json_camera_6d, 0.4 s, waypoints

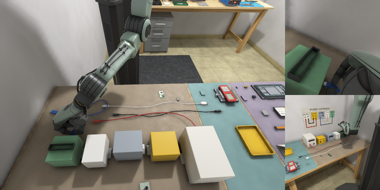R -293 164 557, -3 81 59, -100 -3 -2, 0, tips 23 43 129, 24 70 131, 8 54 76, -14 52 67. Base. Camera 564, 3 -65 -76
{"arm": {"position": [-0.293, 0.164, 0.557], "rotation": [-0.004, 0.590, -0.808, -0.999, -0.029, -0.016], "gripper": 0.000, "thumb": [0.023, 0.043, 0.129], "index": [0.024, 0.070, 0.131], "middle": [0.008, 0.054, 0.076], "ring": [-0.014, 0.052, 0.067]}, "base": [0.000, 0.000, 0.000]}

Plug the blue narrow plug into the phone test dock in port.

{"arm": {"position": [-0.293, 0.169, 0.554], "rotation": [-0.004, 0.590, -0.808, -0.999, -0.028, -0.016], "gripper": 0.000, "thumb": [0.024, 0.050, 0.125], "index": [0.026, 0.063, 0.127], "middle": [0.008, 0.054, 0.076], "ring": [-0.014, 0.051, 0.067]}, "base": [0.000, 0.000, 0.000]}
